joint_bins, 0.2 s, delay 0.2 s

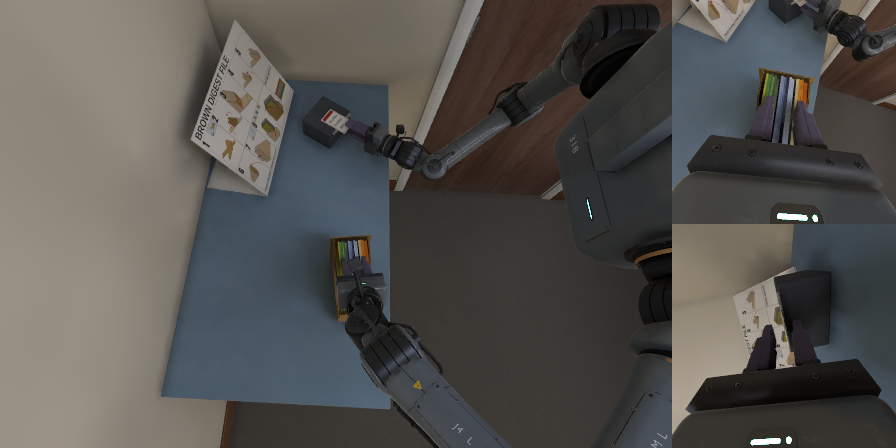R joints -5 24 -37 87 64 -12 -64, 497 -368 898, 85 -51 -10, -9 6 -99, 26. L joints 91 57 -113 109 -26 18 -117, 479 121 1051, 10 -74 -66, -99 -13 0, 30. Torso joints 520. Base. Camera 529 342 1828, 0 -38 -93, -100 -5 2

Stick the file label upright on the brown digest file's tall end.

128 128 128 128 128 128 128 0 128 128 128 128 128 128 128 80 128 128 128 128
